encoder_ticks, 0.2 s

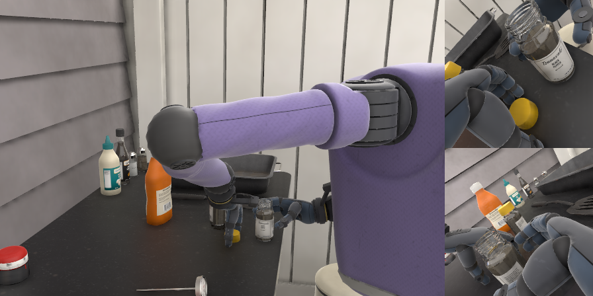R joints 69 0 -117 95 -35 -57 -173, 383 206 48, 1 97 -25, 100 -1 1, 67, tips 17 -1 105, 26 81 107, 7 81 107. L joints 96 77 -121 124 55 -26 18, 416 293 17, 1 1 -100, -71 70 0, 63, tips 17 -1 106, 26 -79 107, 7 -79 107. Torso joints 252. Camera -365 842 488, 80 -54 -26, -55 -83 1
2834,2042,715,3132,1647,1403,82,67,17,-1,105,26,81,107,7,81,107,3141,2920,668,3455,2674,1752,2248,63,17,-1,106,26,-79,107,7,-79,107,252

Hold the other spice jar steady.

2851,2082,714,3182,1647,1397,78,67,17,-1,105,26,82,107,7,82,106,3161,2931,674,3472,2702,1730,2230,54,17,-11,107,26,-71,107,7,-75,107,252
